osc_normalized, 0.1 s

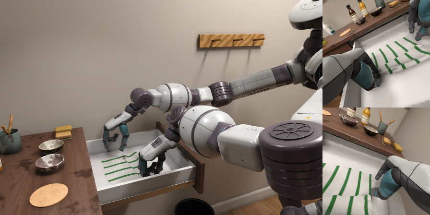R 912 309 785, -2 14 -99, 85 53 5, 18, tips 21 31 153, 23 85 155, 9 55 93. L 694 393 757, 7 -10 -99, -64 -77 3, 12, tips 22 -36 153, 23 -83 156, 8 -54 93. Camera 362 1091 1275, 36 -88 -31, -92 -38 -1

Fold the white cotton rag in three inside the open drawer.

[0.002, -0.004, 0.000, 0.000, 0.000, 0.000, 0.69, 0.000, 0.000, 0.000, 0.000, 0.000, 0.000, 0.000, 0.000, 0.000, 0.007, 0.005, 0.025, 0.016, -0.005, -0.007, 0.93, 0.001, -0.011, 0.000, 0.000, 0.007, -0.005, 0.000, 0.000, 0.000]
